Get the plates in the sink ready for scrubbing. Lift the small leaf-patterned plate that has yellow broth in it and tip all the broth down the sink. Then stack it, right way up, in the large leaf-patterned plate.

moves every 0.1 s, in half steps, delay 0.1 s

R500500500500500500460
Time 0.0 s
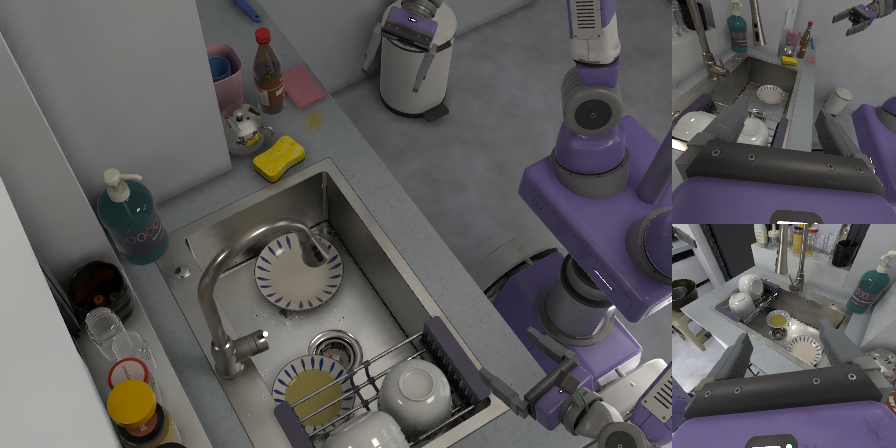C558 R519776508463542417407485534094e600712532 L561784371441533574577496564094e641730377

R499504495502498501460
R496512488502496504460
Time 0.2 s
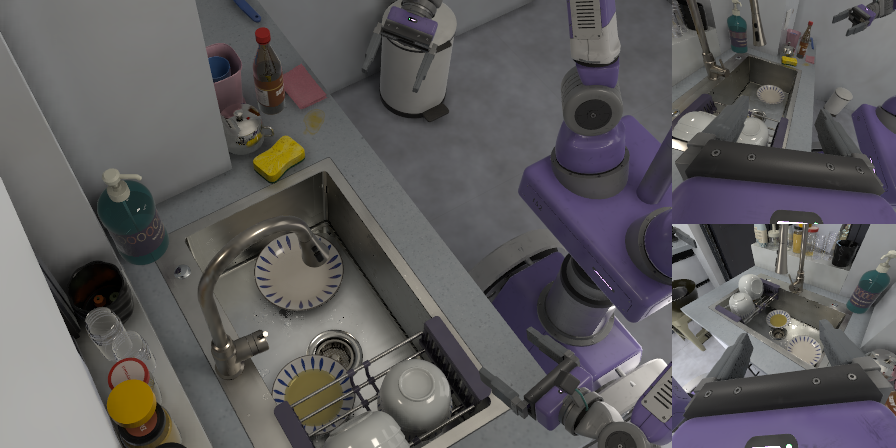C558 R519776508463542417407485534094e600712532 L561784371441533574577496564094e641730377

R490528473505492508500
R484546457511486513460
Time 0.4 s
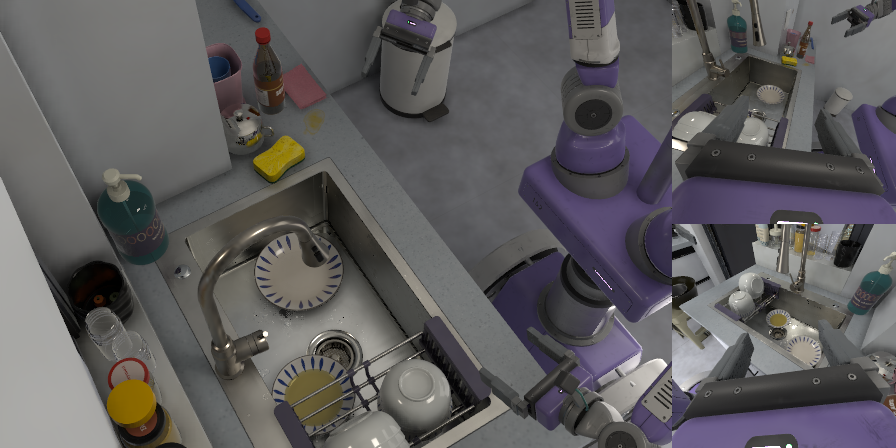C558 R518777506464543417407482532084e600713532 L561784371441533574577496564094e641730377

R479560443515480518460
R475570433515478521464
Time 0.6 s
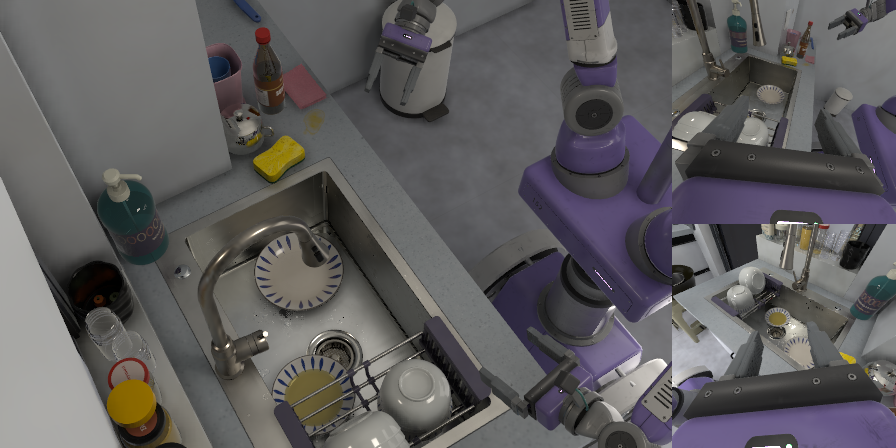C558 R516783501466545417406476525056e596714532 L561784371441533574577496564094e641730377

R473576428515476521500
R473578428517476522500
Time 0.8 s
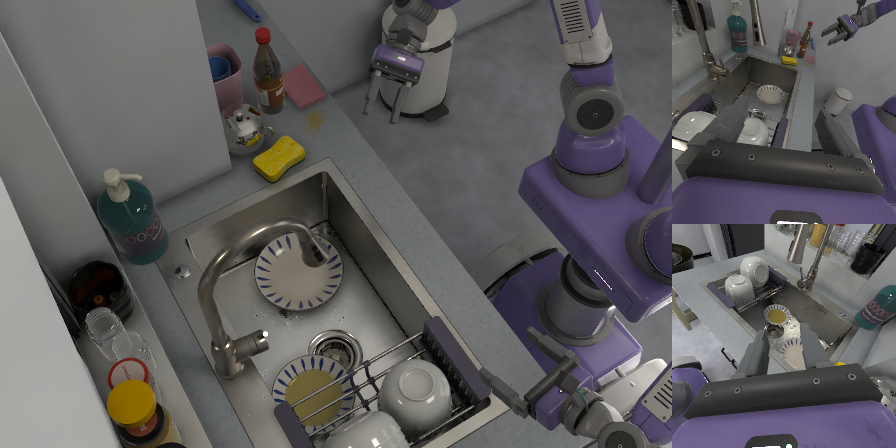C558 R513791493470547417407467515037e590715532 L561784371441533574577496564094e641730377

R472576427517476522500
R473576428517476522500
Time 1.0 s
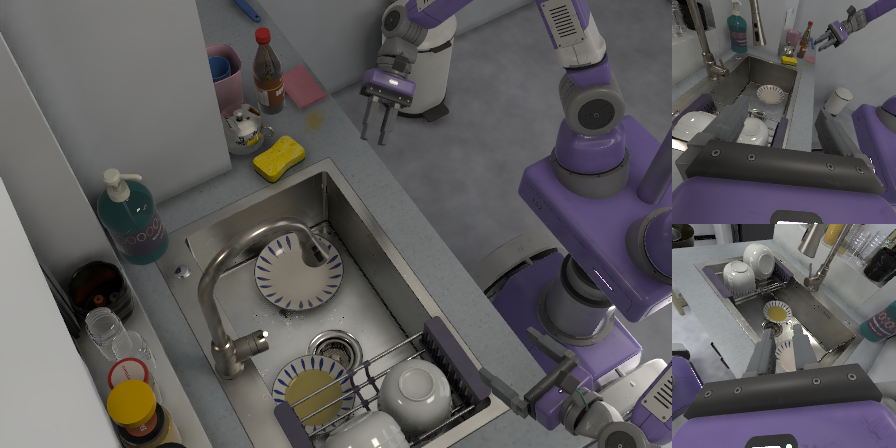C558 R510799485474550417409459504027e582718530 L561784371441533574577496564094e641730377

R472576430517478522500
R472576430519478523500
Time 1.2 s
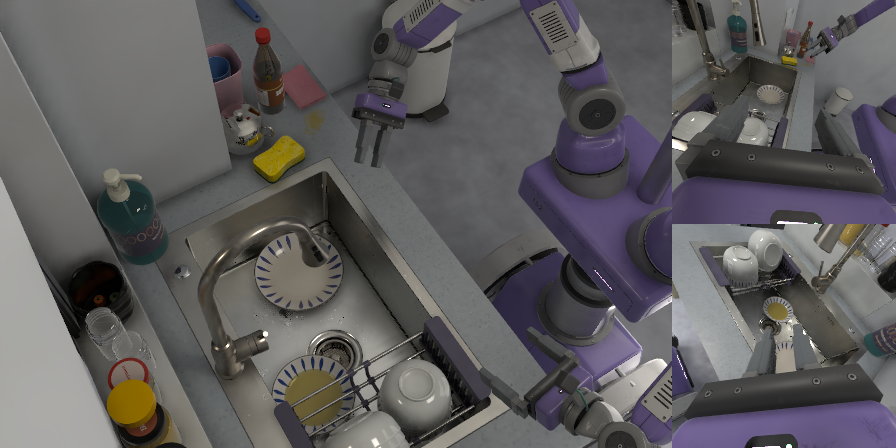C558 R507807477477553418412452493027e575722528 L561784371441533574577496564094e641730377

R472576430519476523500
R471576429516476524500
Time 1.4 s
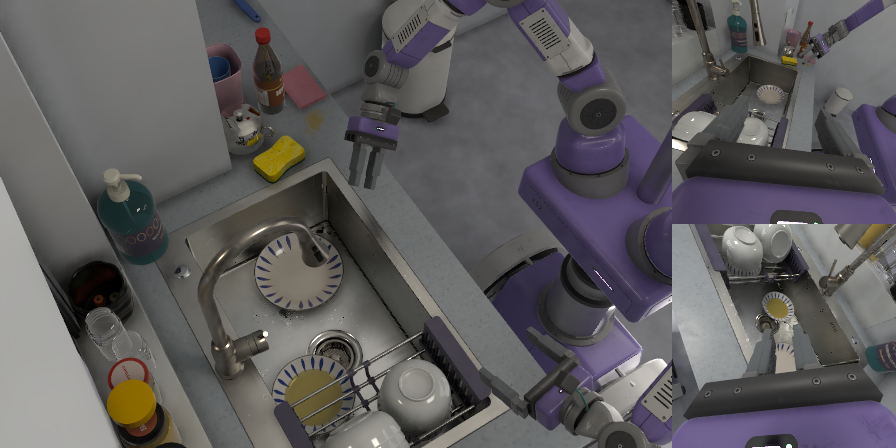C558 R505816470480556420418446482027e568726525 L561784371441533574577496564094e641730377

R471576429516476524500
R471576431517476522500
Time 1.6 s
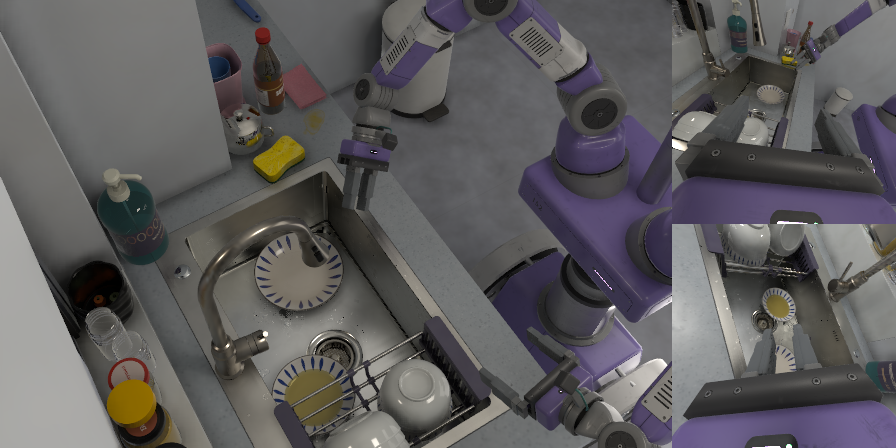C558 R501824462482559421425440472027e561731522 L561784371441533574577496564094e641730377

R472576430517476522500
R471576431517478522500
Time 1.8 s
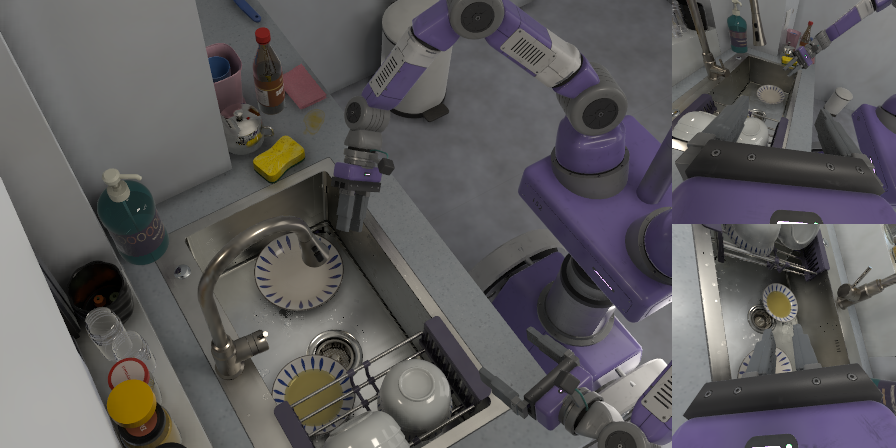C558 R498832455485563424433437461027e555737517 L561784371441533574577496564094e641730377

R471576431517478522500
R474578435517478522500
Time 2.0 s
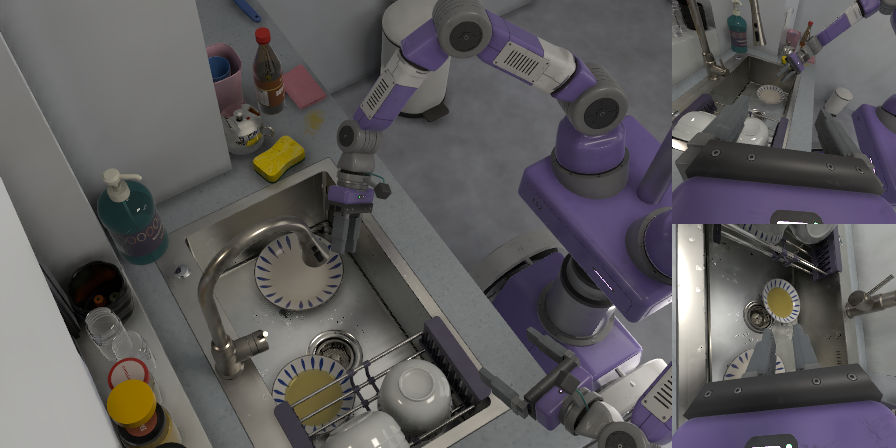C558 R495840447486566427442434452027e550743512 L561784371441533574577496564094e641730377

R477580442515480521500
R479582450513484517500
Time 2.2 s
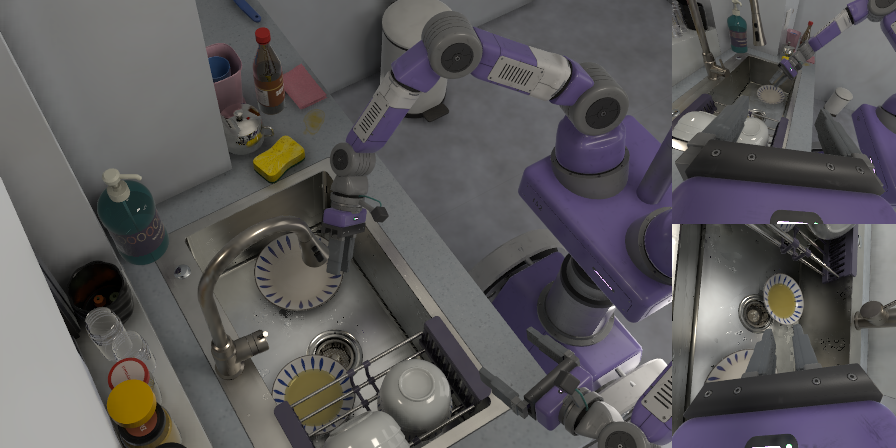C558 R493849440487570430452433443027e546750506 L561784371441533574577496564094e641730377

R480584455511486516500
R482586456510486515500
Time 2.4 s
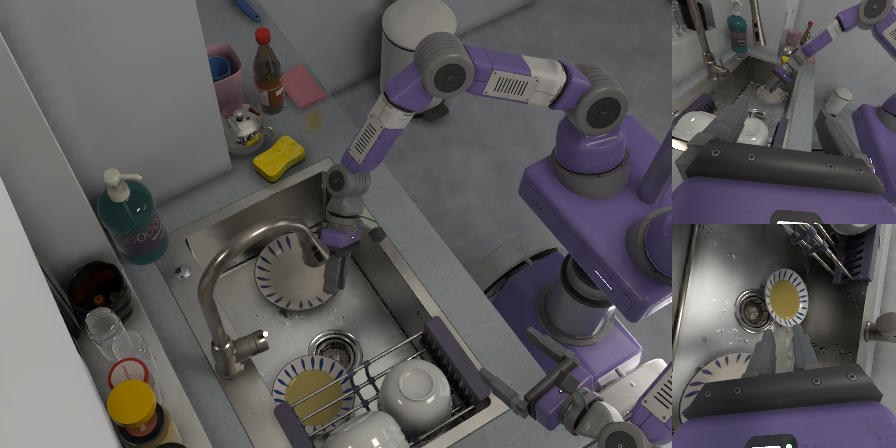C558 R491858435487572432459433438027e542757500 L561784371441533574577496564094e641730377

R484586457511486513500
R484586460511486513500
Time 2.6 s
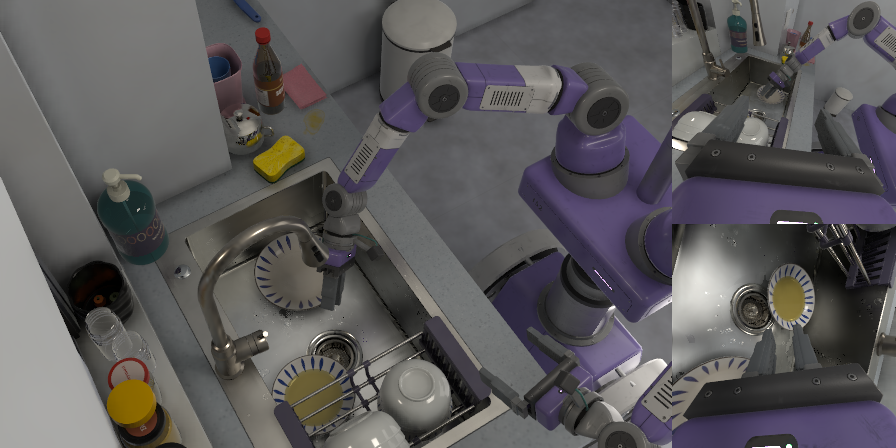C558 R489867430487574434466434433027e540766496 L561784371441533574577496564094e641730377

R485582463511486513500
R486574468509488512500
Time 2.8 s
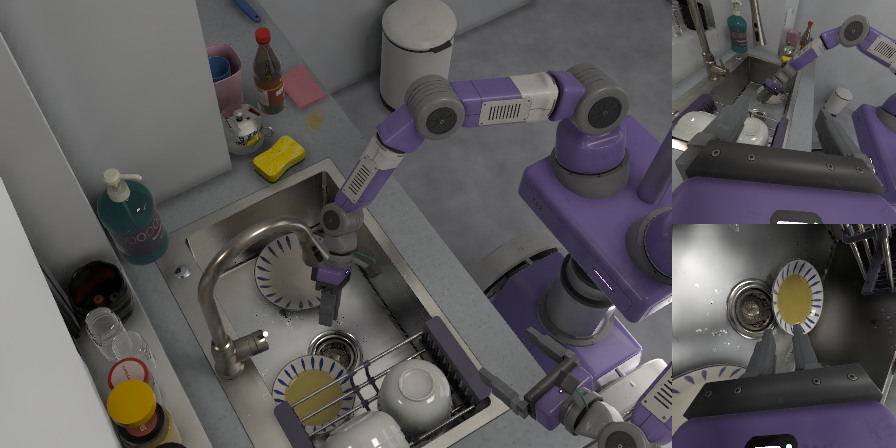C558 R487876426487576436474435429027e539774490 L561784371441533574577496564094e641730377

R488554474505492510500
R490536485505496508500
